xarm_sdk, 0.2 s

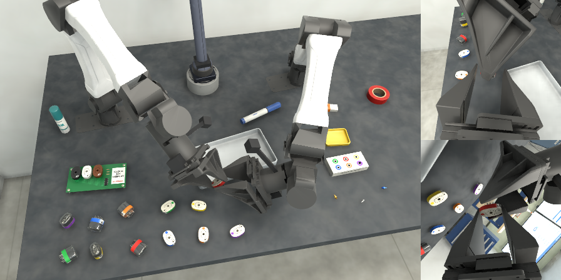R 411 -69 117, 68 42 -61, 11 75 65, 35. L 410 -62 112, -19 -87 -46, -93 31 -20, 46. Camera 788 -183 820, -56 15 -81, 26 97 -1
right.set_servo_cartesian([411.4, -69.5, 116.8, 133.1, 27.5, 145.3])
right.set_gripper_position(398)
left.set_servo_cartesian([410.4, -62.5, 111.5, -156.1, -60.0, -129.3])
left.set_gripper_position(521)

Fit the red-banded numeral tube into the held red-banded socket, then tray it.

right.set_servo_cartesian([411.4, -69.5, 116.8, 133.2, 27.4, 145.2])
right.set_gripper_position(285)
left.set_servo_cartesian([412.7, -64.2, 112.4, -155.1, -60.1, -129.8])
left.set_gripper_position(526)
